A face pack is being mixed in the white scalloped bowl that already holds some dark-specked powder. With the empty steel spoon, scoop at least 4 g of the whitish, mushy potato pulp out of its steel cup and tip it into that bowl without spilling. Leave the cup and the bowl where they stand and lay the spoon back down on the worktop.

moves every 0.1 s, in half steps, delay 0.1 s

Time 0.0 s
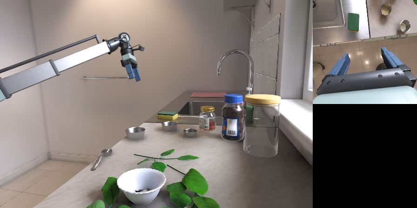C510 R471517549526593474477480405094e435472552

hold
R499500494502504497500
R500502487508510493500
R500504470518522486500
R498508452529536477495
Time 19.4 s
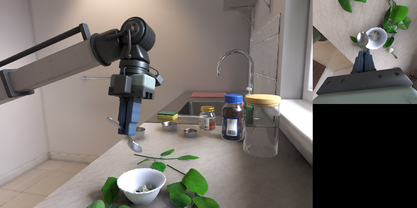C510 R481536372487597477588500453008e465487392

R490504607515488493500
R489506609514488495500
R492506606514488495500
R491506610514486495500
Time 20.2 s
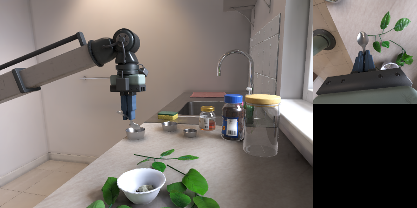C510 R477538417498600495595500469008e455488424

R492516616510488497500
R493516614508488499500
R493514597506490499500
R495512581503490500500
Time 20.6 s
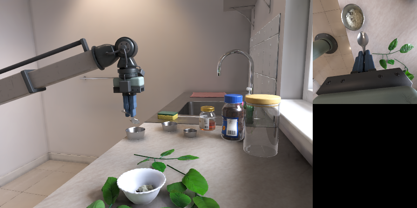C510 R476541438500600502597500477008e452491441

R496510559503492500500
R497506538
R497502520
R499502512
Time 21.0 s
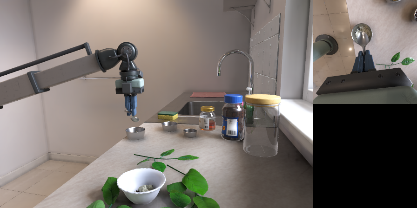C510 R475544454500600504599500483008e451493452

hold
R500500503500498500500
hold
hold
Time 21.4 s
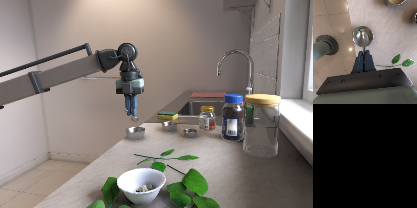C510 R475544455500600504599500483008e451493453

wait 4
R502500501
hold
hold
hold
R498496499492500501500
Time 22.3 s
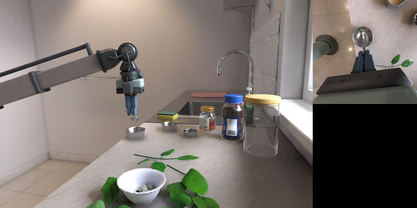C510 R475544456500600504599500484008e451493453

R498492496480500503500
R499490494466500505500
R500490493455500507500
R501492496450500508500
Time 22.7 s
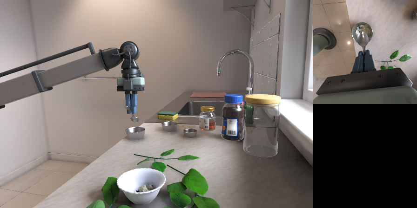C510 R475543455498600491599500484008e452492459

R500498497447500508500
R503510500448500509500
R504522505451500509500
R505536506464500505500
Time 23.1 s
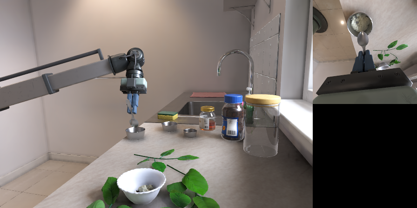C510 R475543454492588453599501484008e455497477

R504540505480500503500
R502534497497500500500
R502524497507500498500
R502516494518500496500
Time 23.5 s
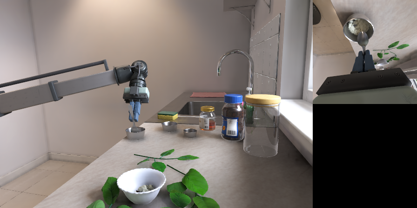C510 R476550455490581443599500484008e457508485

R505512494528500496500
R504510491536502495500
R503512492536502495500
R499512492538504493500
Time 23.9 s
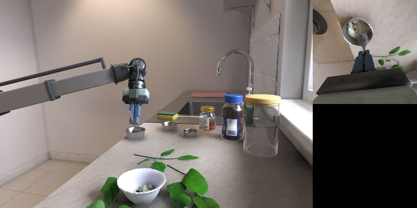C510 R477553453493592461599500483008e457506476

R498516493540506492500
R498518496540508492500
R498520499540508492500
R497518500536506492500
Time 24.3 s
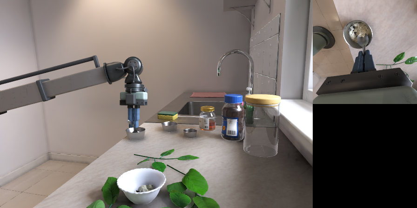C510 R476556452497599488598500479008e454504461

R496516505530508493500
R496512512522508494500
R495510514518508496500
R495506514512508497500
